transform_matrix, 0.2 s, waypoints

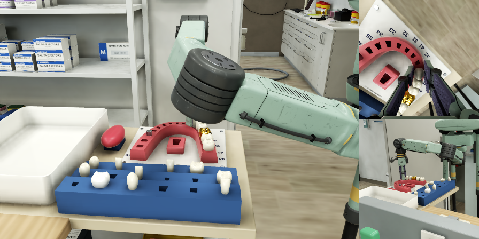R 512 -335 51, 0 0 -100, -88 -48 0, 22. Base. Camera 684 502 402, -14 -91 -38, -99 16 -1
matrix: 0.480 -0.877 -0.002 0.512 -0.877 -0.480 -0.001 -0.335 0.000 0.002 -1.000 0.051; gripper: 0.022
base: 0.000 0.000 0.000

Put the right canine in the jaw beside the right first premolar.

matrix: 0.480 -0.877 -0.002 0.512 -0.877 -0.480 -0.001 -0.335 0.000 0.002 -1.000 0.050; gripper: 0.036
